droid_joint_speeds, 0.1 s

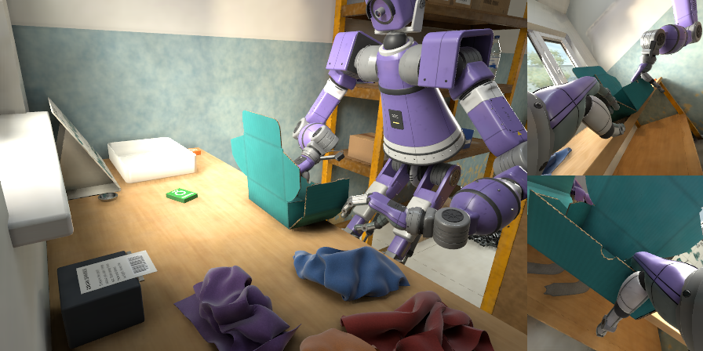R joints 47 27 -59 119 -13 -79 61, 445 -41 742, 20 -1 -98, 98 5 19, 96, tips 15 -17 121, 21 110 122, 4 112 124, -13 111 119. L joints 24 45 -11 85 140 -61 -107, 426 205 771, 32 -69 -65, -27 59 -76, 30, tips 15 -24 124, 21 -69 125, 4 -68 125, -13 -70 122. Torso joints 385. Base. Camera 1041 740 1155, -50 -80 -33, -85 53 2

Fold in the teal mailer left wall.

[0.00, 0.00, 0.00, -0.01, 0.01, 0.00, 0.00, 0.00, 0.000, 0.000, 0.000, 0.000, 0.000, 0.000, 0.000, 0.000, 0.000, 0.000, 0.000, 0.000, 0.03, 0.00, 0.00, -0.02, -0.01, -0.01, 0.03, 0.68, 0.000, 0.000, 0.000, 0.001, -0.003, 0.009, 0.000, -0.005, 0.011, 0.000, 0.000, 0.000, 0.000, 0.000, 0.000, 0.00]
